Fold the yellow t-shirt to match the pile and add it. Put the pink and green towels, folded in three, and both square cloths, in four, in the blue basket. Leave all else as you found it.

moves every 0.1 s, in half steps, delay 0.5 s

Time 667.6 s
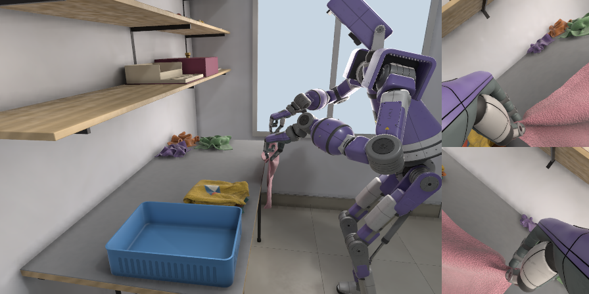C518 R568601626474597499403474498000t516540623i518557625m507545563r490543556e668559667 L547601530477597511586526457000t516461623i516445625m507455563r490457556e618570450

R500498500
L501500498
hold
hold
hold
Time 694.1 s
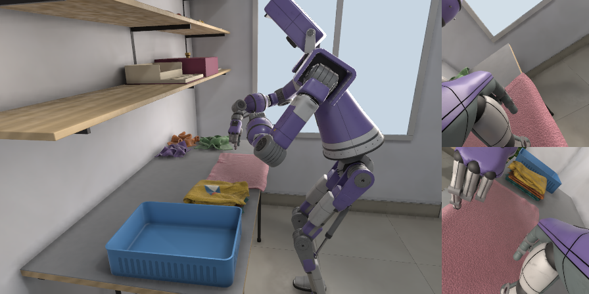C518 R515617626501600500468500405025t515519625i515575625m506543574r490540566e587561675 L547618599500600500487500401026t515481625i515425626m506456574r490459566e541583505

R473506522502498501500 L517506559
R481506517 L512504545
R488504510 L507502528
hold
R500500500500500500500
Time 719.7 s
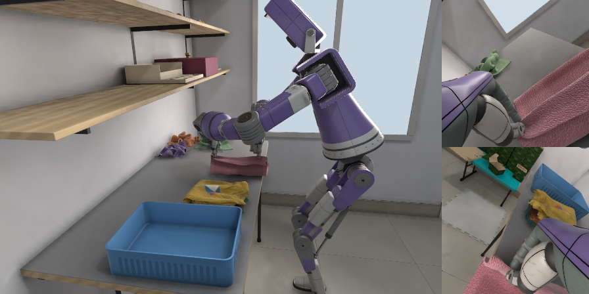C518 R541613571502600506471507404000t516539623i517555623m507545563r490543556e576575659 L489613581501600506477506403000t516461623i516445624m506455562r489457556e523559497

R505522521503500499500i502486495 L505522523
R504522518 L504522518504500501500
R502522518503500499500t502515494 L505522517503500499500
R503522516504500499500t502516494i503485494 L503522514503500499500
R503522514 L503522514504500499500
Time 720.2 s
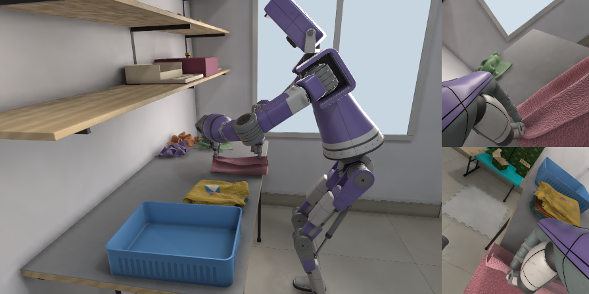C518 R542617579503599510471510405000t516539623i517555623m507545563r490543556e581573664 L490617589503600509477509403000t517461623i518445624m506455562r489457556e523562503

R502518511503500499500 L500518511
R501514509503500499500 L501514509
R501508504 L501508504502500501500
hold
hold
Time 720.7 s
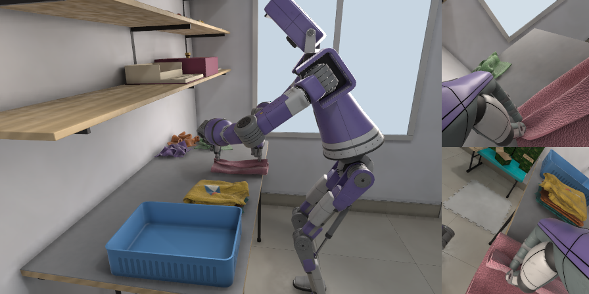C518 R543623584504599512472513405000t516538623i517555624m507545563r490543556e585572665 L491623594503599512477512403000t517461623i518445624m506455562r489457556e525566507

hold
Ri501486494 L501500503t500485495i501514494
R501500503t501514495i501488495 L501500504t500487495i501513494
R502500505t500510497i500492497m500500502r500499502 L500498506t499491497i500509497m500500502r501501502
R502500507t500501499i500501500m500499504r500498506 L500498506t499500500i499500500m500502507r501503506
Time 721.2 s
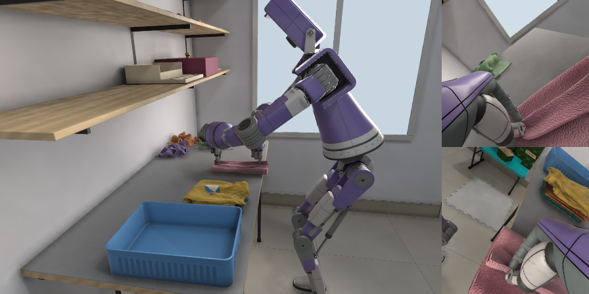C518 R544625586504599514472514405000t516538623i518555624m507545563r490543556e585572666 L492626595503599514477514404000t517461623i518445624m506455562r489457556e525567509

R502500507t500491501i499510502m500499509r500499507 L500498506t499510501i499490501m500501510r500502506e495494502
R502500505t500494501i499507502m500499506r500500507e497492508 L501498504t499507501i499494501m500501508r500502507
R502500505t500489501i499511501r500499505 L501498504t499512501i499489501m500500505r500501506
R498498506t499491500i499507500m499500502 L504498506t499509500i499492500
R488500504t500493500 L514500503t500507500
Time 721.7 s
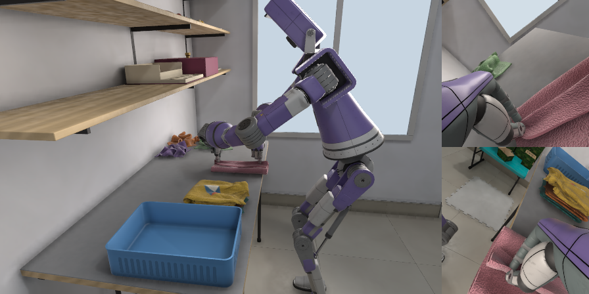C518 R544625587504599513472514405000t515538624i516555624m507544565r490542558e586572666 L492626596503599514477514404000t516461623i516445624m507456565r490458558e525567510

R476502506m500500502 L527502497t500503500
R473504505m500500502 L532506494
R477506505 L527506495
R486506503 L516506497
R495508502 L504508499
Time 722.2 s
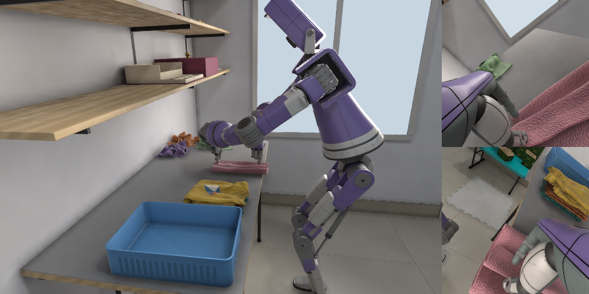C518 R543625588504599514472514405016t515525624i515568626m506543572r490540566e585570668 L493625597503599514477514404016t515475624i515432625m507457574r490460566e524566509

R500508500 L500508500
R502510501 L500508500
R500508500 L498508499
R500506500 L500506500
L500504500
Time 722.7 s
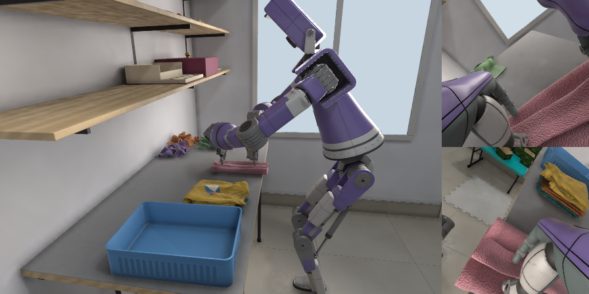C518 R539627589504599513472514405017t515524624i515569626m506543574r490540566e583570667 L498627596503599514477514404017t515476624i515431625m507457574r490460566e526568506

R501502503 L499502502
R501502509 L501500509
R503502516 L503500516
R503500520i500499499 L503500520
R503500520 L503500520t501499500
